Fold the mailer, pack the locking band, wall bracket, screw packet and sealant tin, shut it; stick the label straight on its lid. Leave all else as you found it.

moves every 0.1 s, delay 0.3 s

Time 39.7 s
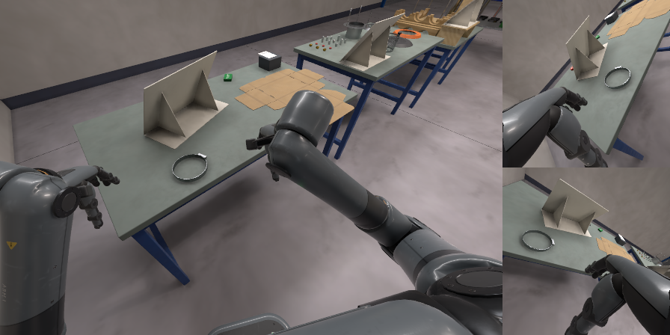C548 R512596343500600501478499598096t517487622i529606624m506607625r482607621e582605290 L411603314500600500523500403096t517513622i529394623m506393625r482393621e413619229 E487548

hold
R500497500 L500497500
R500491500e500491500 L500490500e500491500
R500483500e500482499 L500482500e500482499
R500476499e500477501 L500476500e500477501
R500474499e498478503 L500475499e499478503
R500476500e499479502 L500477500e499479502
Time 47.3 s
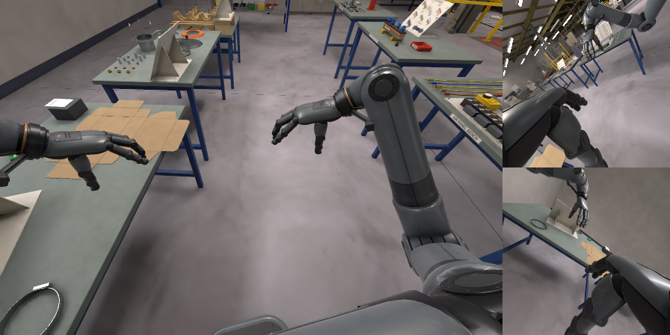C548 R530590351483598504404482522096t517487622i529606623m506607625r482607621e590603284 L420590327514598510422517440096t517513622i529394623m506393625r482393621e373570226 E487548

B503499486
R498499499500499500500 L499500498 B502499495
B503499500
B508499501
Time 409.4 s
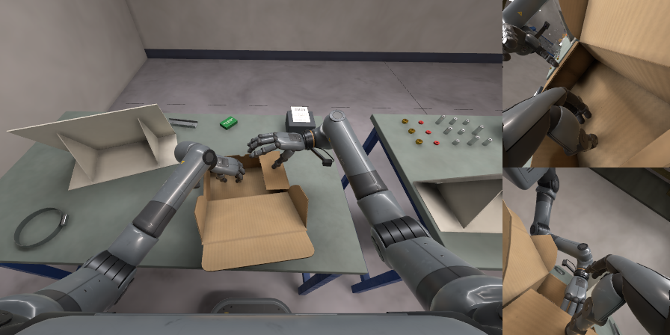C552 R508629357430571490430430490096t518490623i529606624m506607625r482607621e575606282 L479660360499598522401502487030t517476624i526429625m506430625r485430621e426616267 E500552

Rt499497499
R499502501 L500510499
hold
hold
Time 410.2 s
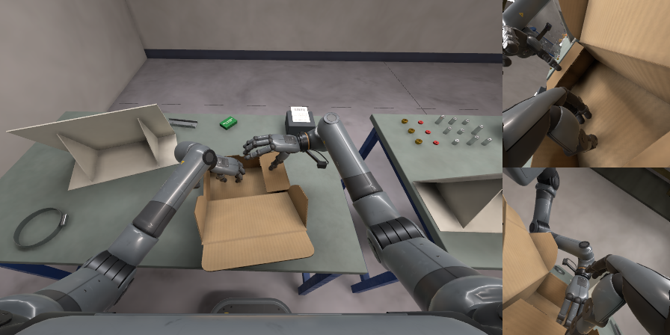C552 R507630357430571491430430491096t516486622i529606624m506607625r482607621e574606282 L479660360499598522401502487031t516477624i526430625m506430625r485430621e426616267 E500552

R548476509499500502500t500510501i499488500m500488500r501487500 L500509499
R552484509499503502500t500511500i499489500m500488500r501489500
R553491508499508502500t500503500i500499500m500499500r500496500
R554497507500513503500t501518500i499492500m500496500r500497500e524498484
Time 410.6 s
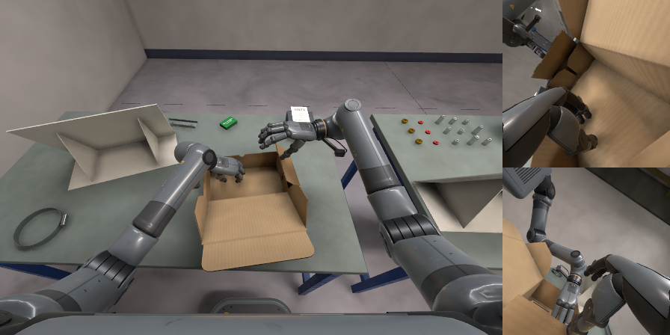C552 R524616361429570491430429491080t516498624i528593625m506595625r483593621e582602284 L479660360499598522401502487031t516477624i526430625m506430625r485430621e426616267 E500552

R553504507500516503500t500502500i500498500r500498500
R550517507500516502500t500503500i500497500m500495500
R543529506500514501500t500510499i500493500m500495500 Li501490502
R534538506499513500500t500499500i500501500m500499500
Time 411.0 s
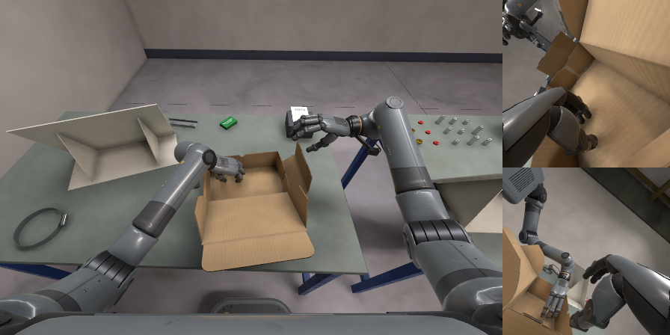C552 R547613364426567504433426504060t517510624i527585625m506589625r484587621e591601278 L478661360499598522401502487031t516477624i526429625m506430625r485430621e426616267 E500552

R525544505499512500500i500502500 Li501491502
R512551503500510500500m500501500
R500551501500508499500
R496533501500506499500
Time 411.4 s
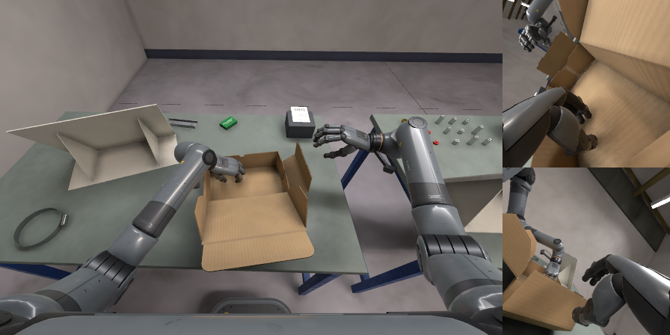C552 R563628366428567518436425517059t517510624i527585625m506586625r484586621e593603273 L479660360499598522401502487031t516477624i526430625m506430625r485430621e426616267 E500552

R498512501 Li501490501
hold
hold
hold
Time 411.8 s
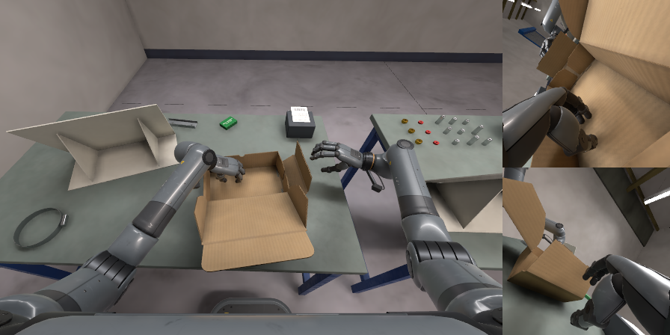C552 R563642366430567525437425522062t517507624i527586625m506586625r484586621e590606271 L479660360499598522401502487031t516477624i526430625m506430625r485430621e426616267 E500552

R480501497501492499500
R458501493502484499500
R449500493502481499500e487498516
R450500492503481498500e486497517
R453500492503483497500e484498514
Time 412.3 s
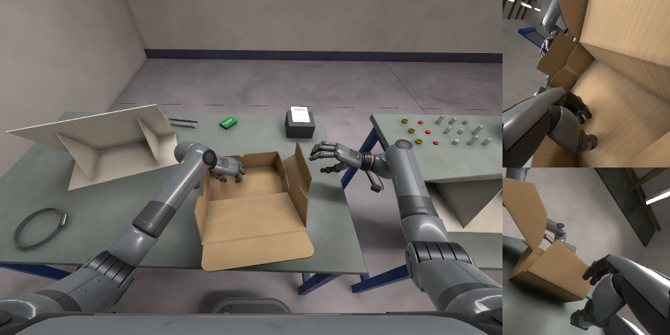C552 R554643364428567518434426514062t517507624i527586625m506586625r484586621e587607274 L478661360499598522401502487031t516477624i526430625m506430625r485430621e425616267 E500552

R455499493503485497500e484499511
R464499495504489493500
R474501497505494489500
R484504498505497486500
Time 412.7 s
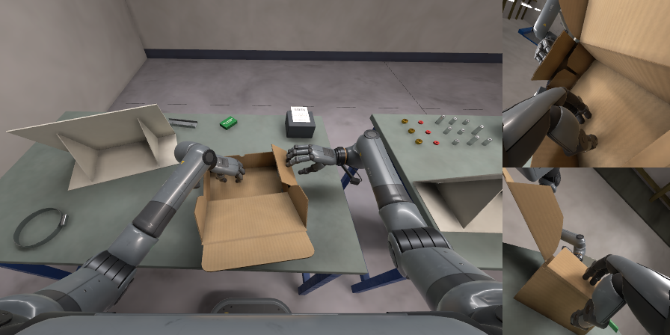C552 R535642360428569503431428495063t517507624i527586625m506586625r484586621e580606280 L479661360499598522401502487031t516477624i526430625m506430625r485430621e426616267 E500552

R491506500505499483500i500499499
R493507501506501482500 Li501491502
R494509501507502483500t500503500i500499500m500499500r500496500
R494509501507503483500t500501500i500501501m500500501r500500501
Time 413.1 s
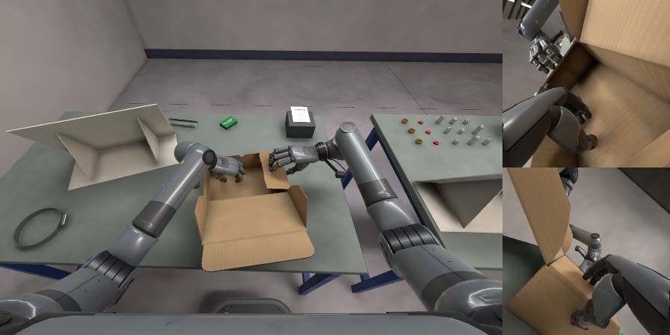C552 R525643358441581503420442483062t517507624i527586625m506586625r484586621e581607278 L479660360499598522401502487031t516477624i526430625m506430625r485430621e426616267 E500552

R495508502507503484500m500501500r500501500 Li501491501
R497506501504502491500t500499500m500501500
R499504501501501497500
hold
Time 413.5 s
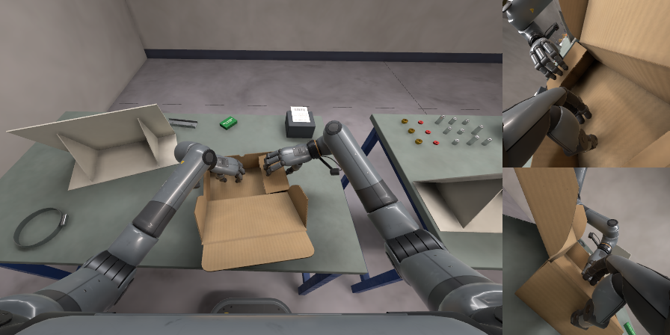C552 R523646359465593513407468482062t517508624i527586625m506586625r484585621e583608275 L479660360499598522401502487031t516477624i526430625m506430625r485430621e426616267 E500552

hold
R501504502506501498500
R501507503512501496500
R501508503514502495500i500499500
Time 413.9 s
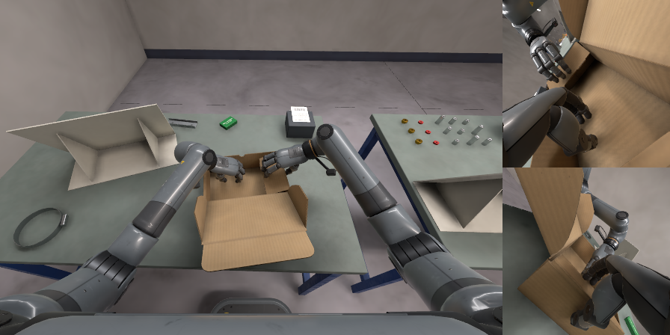C552 R523647359470594516405473482063t517507624i527586625m506587625r484586621e584608275 L479660360499598522401502487031t516477624i526430625m506430625r485430621e426616267 E500552

R501508504514503495500
R501507504514502496500m500499500
R501506504513502498500i500498500
R501507504513502498500i500498499
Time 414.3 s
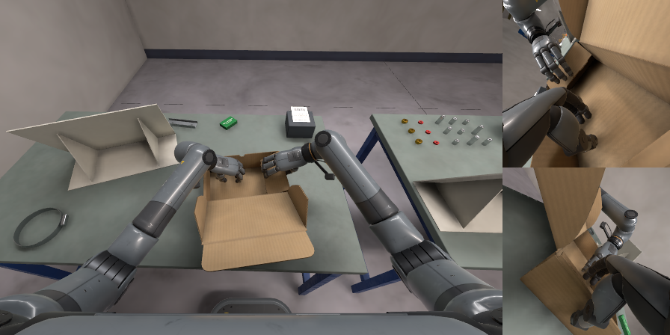C552 R523649360476592533404482480063t517507624i527587625m506587625r484586621e585611268 L479660360499598522401502487031t516477624i526430625m506430625r485430621e426616267 E500552

R501507503513502498500
R502506503509502498500 Li501492501
R503505503505502498500
R503504504504502498500
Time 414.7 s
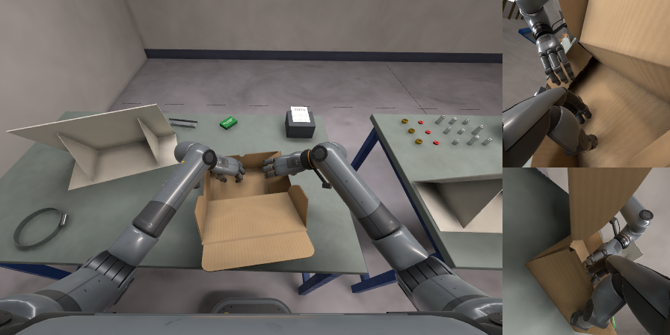C552 R524651362481584551403490480063t517507624i527586624m506586625r484586621e586613261 L479660360499598522401502487031t516477624i526430625m506430625r485430621e426616267 E500552

R503504503504502498500i500498501 Li501492502
R503504503i500497501 Lt501500500
R503503504
R503503504 Li501492501
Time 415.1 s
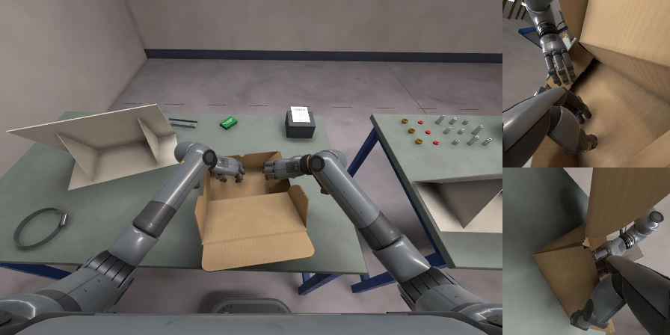C552 R525653362484579559402494482063t517507624i527587624m506586625r484586621e586614259 L479660360499598522401502487031t516477624i526430624m506430625r485430621e426616267 E500552

R503503504
R503502503i500496500 Li501492501
hold
R502501502
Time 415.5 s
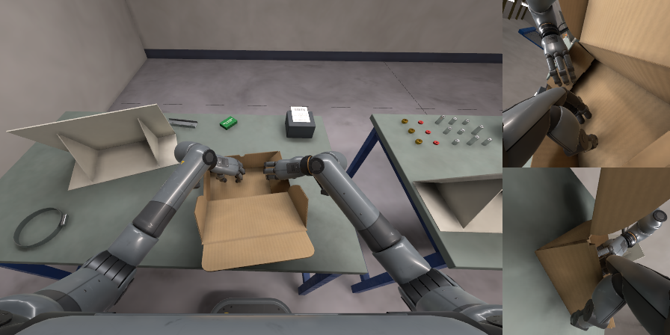C552 R526653363485579560402495483063t517507624i527587625m506586625r484586621e586614259 L479660360499598522401502487031t517477624i526430625m506430625r485430621e426616267 E500552

Lt500499500i501493502
Ri500496500
R502500502
Ri500495501
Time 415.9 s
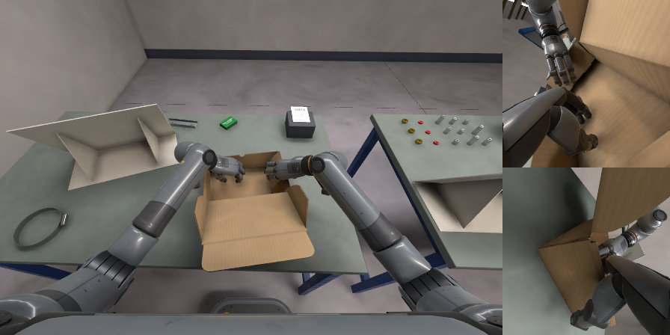C552 R527653363485579560402495483063t517507624i527587625m506586625r484586621e587614259 L479660360499598522401502487031t517477624i526430625m506430625r485430621e426616267 E500552

R501501501
Ri500495500 Li501492501
hold
hold
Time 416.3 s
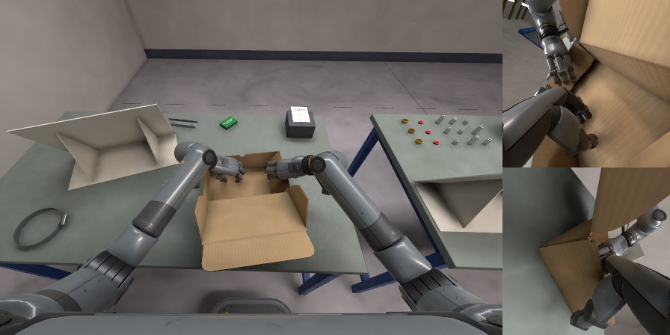C552 R527653363485579560402495483063t517507624i527586625m506586625r484586621e587614259 L479660360499598522401502487030t517476624i526430625m506430625r485430621e426616267 E500552

hold
Li501492501
hold
hold
hold
hold
hold
hold
Ri500497500
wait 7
Ri500498500
hold
hold
hold
hold
Ri500498499
hold
hold
Ri500497500 Li501493501
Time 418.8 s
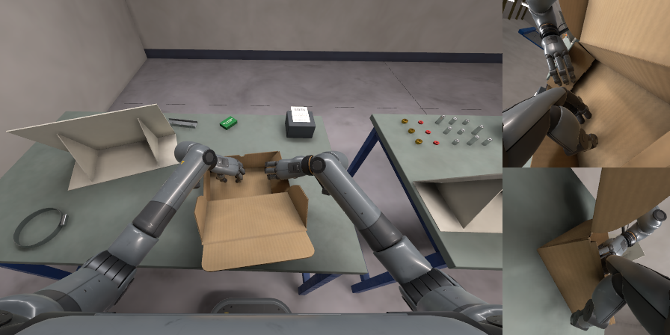C552 R527653363485579560402495483063t517507624i527586625m506586625r484586621e587614259 L479660360499598522401502487030t517476624i526430625m506430625r485430621e426616267 E500552

hold
Lt500501500
Ri500497501
Lt499501500
hold
Ri500497500
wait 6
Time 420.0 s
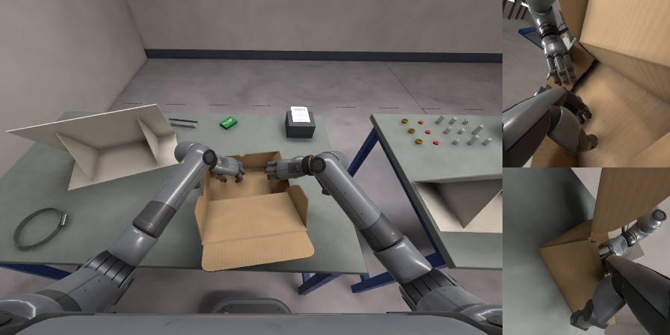C552 R527653363485579560402495483062t517507624i527586625m506586625r484586621e587614259 L479660360499598522401502487031t516477624i526430624m506430625r485430621e426616267 E500552

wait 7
Rt500503500i500499500m500495500r500495500
Rt500509500m500490500r501490500
Rt500511500i500499500m500488500r501488500
Rt500510500i500499500m500489500r501489500
Rt500509500m500500499r500495500
Rt501503499i500495500m500498499r500501500 Li501493502
R501501502t501514497i499488500m500494498
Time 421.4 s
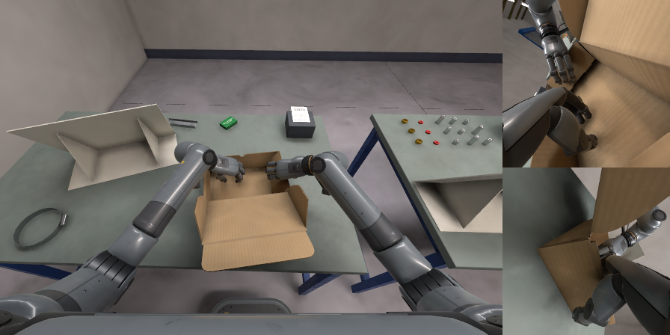C552 R527653363485579560402495483046t517518624i527585625m506576626r485573621e587614259 L479660360499598522401502487031t516477624i526430624m506430625r485430621e426616267 E500552

Rt503526491i498480498m500489497
Rt503530489i498479497m500489497
Rt503525490i499482496m500491497
Rt503522492i499483496m500488498r501494500
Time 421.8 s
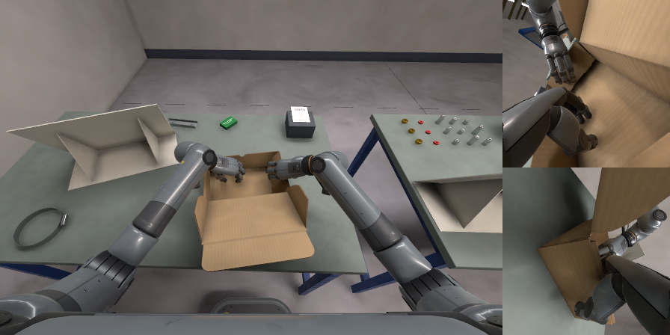C552 R527653364485579560402495483028t518530622i526577625m506571624r485575621e587614259 L479660360499598522401502487031t516477624i526430625m506430625r485430621e426616267 E500552

Rt503520493i499483496m500487498r501491500 Li501491501
Rt502516495i499487497m500490498r501491500
Rt502510498i500493499m500493499
Rt501505500i500497500m500495499
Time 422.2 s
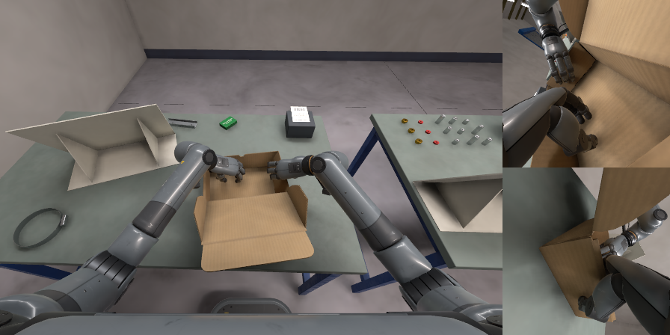C552 R527654364485579560402495483020t517533621i526572624m506567624r485570621e587614259 L479660360499598522401502487030t516477624i526431625m506430625r485430621e425616267 E500552

R499502501t501499500i500501500m500497499 Li501491502
R498507501t500498500i500502500m500498499
R497512501t500497500
R498515501499499501500t500498501i500502500m500499500
